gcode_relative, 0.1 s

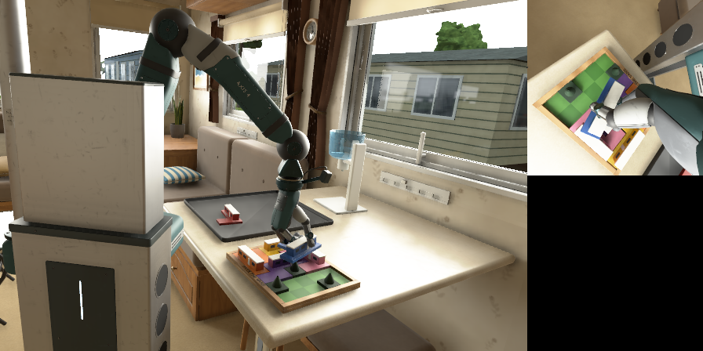R 110 -404 87, 39 -46 -79, -52 60 -61, 0, tips 60 46 114, 21 42 116, 5 43 114. Base. Camera -710 -370 449, 97 8 -25, 10 -99 7

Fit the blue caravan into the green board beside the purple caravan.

G91 G1 X-20.9 Y-3.4 Z-0.5 A-0.1 B0.1 C-3.3 S0.0
